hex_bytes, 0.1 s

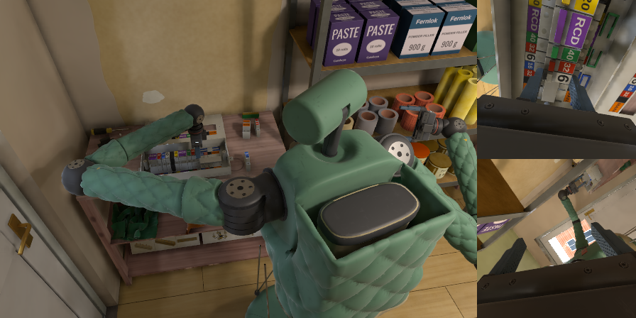R 616 867 1056, -99 -5 13, -10 92 -37, 110. L -207 1067 1117, -2 100 0, -15 0 99, 44. Base. Camera 1139, -2 71 71, 100 2 0

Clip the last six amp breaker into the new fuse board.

7FD8007FB8008008000007FE80081A800800800B62800800800
